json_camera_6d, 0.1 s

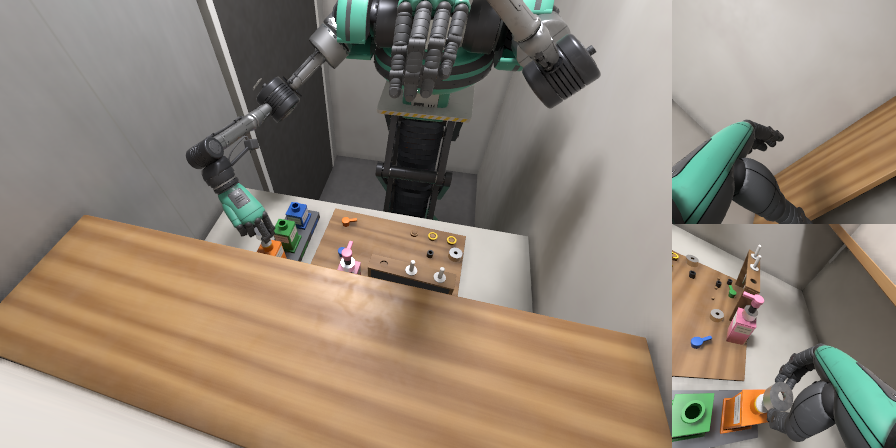R -184 17 824, 8 62 78, 68 54 -49, 29, tips 15 24 124, 24 69 125, 6 68 125, -10 43 56, -22 42 51. L 88 -172 420, -7 91 40, 28 -36 89, 96, tips 15 12 123, 21 -106 124, 4 -106 125, -13 -107 122, -28 -104 102. Base. Camera 855, -8 -62 -78
{"right": {"position": [-0.184, 0.017, 0.824], "rotation": [0.729, -0.572, 0.377, 0.680, 0.541, -0.494], "gripper": 0.029, "thumb": [0.015, 0.024, 0.124], "index": [0.024, 0.069, 0.125], "middle": [0.006, 0.068, 0.125], "ring": [-0.010, 0.043, 0.056], "little": [-0.022, 0.042, 0.051]}, "left": {"position": [0.088, -0.172, 0.420], "rotation": [-0.957, -0.176, 0.230, 0.281, -0.363, 0.888], "gripper": 0.096, "thumb": [0.015, 0.012, 0.123], "index": [0.021, -0.106, 0.124], "middle": [0.004, -0.106, 0.125], "ring": [-0.013, -0.107, 0.122], "little": [-0.028, -0.104, 0.102]}, "base": [0.000, 0.000, 0.000]}

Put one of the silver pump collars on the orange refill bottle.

{"right": {"position": [-0.183, 0.021, 0.830], "rotation": [0.729, -0.572, 0.376, 0.680, 0.541, -0.494], "gripper": 0.015, "thumb": [0.015, 0.034, 0.122], "index": [0.023, 0.064, 0.124], "middle": [0.006, 0.064, 0.124], "ring": [-0.010, 0.043, 0.056], "little": [-0.022, 0.042, 0.051]}, "left": {"position": [0.088, -0.172, 0.420], "rotation": [-0.957, -0.176, 0.230, 0.280, -0.363, 0.888], "gripper": 0.096, "thumb": [0.015, 0.012, 0.123], "index": [0.021, -0.106, 0.124], "middle": [0.004, -0.106, 0.125], "ring": [-0.013, -0.107, 0.122], "little": [-0.028, -0.104, 0.102]}, "base": [0.000, 0.000, 0.000]}
